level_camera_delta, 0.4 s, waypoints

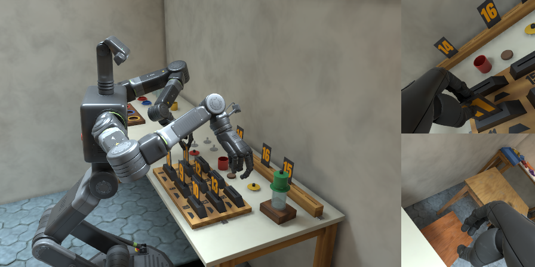R 118 559 987, 0 100 0, 72 0 -70, 23, tips 15 28 124, 23 65 125, 7 66 126, -10 40 66, -22 39 59. L -72 712 1490, 7 100 3, -87 7 -49, 0, tips 15 -39 124, 24 -52 126, 6 -53 125, -10 -43 56, -22 -42 51. Base. Camera 850, 0 40 92, 100 1 0

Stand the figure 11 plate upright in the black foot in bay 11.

R500500499500500500501t500499500i500500500m500500500r500500499l500500499 L500511500500500500500t501491497i499505498m500504498r500501500l501501501 B500500500
